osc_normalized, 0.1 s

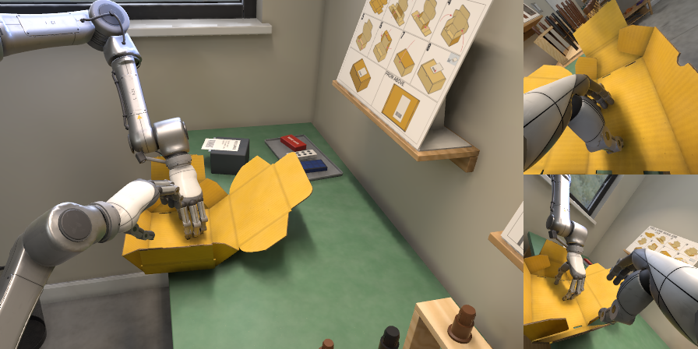R 473 -95 989, 43 39 -82, 61 55 58, 56, tips 13 15 134, 25 87 135, 6 87 135, -11 88 131. L 548 95 818, 1 -1 -100, -18 98 -1, 65, tips 12 -10 133, 25 -91 135, 6 -92 135, -11 -92 131. Base. Camera 445 -803 1495, 28 82 -51, 95 -30 3

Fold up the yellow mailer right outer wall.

[-0.001, -0.005, 0.000, 0.000, 0.000, 0.000, -0.09, 0.000, 0.000, 0.000, 0.000, 0.000, 0.000, 0.000, 0.000, 0.000, 0.000, 0.000, 0.000, 0.001, -0.003, 0.000, 0.000, 0.000, 0.000, -0.35, 0.000, 0.000, 0.000, 0.000, 0.000, 0.000, 0.000, 0.000, 0.000, 0.000, 0.000, 0.000, 0.000, 0.000, 0.000]
